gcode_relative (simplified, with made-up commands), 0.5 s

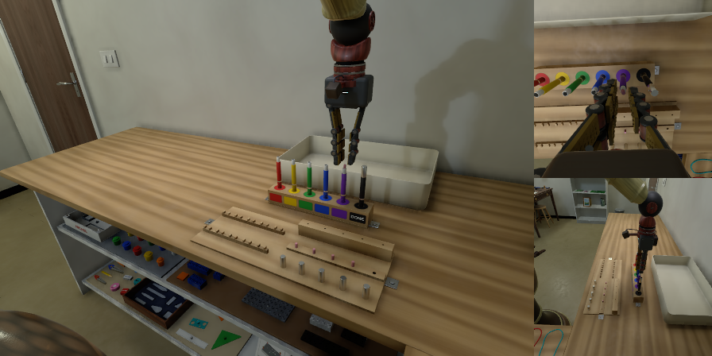R 768 -156 166, 1 0 -100, -19 -98 0, 16. Base. Camera 100 -235 436, 83 35 -44, 36 -93 -7

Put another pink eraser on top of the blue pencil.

G91 G1 X-82.5 Y-23.4 Z-21.8
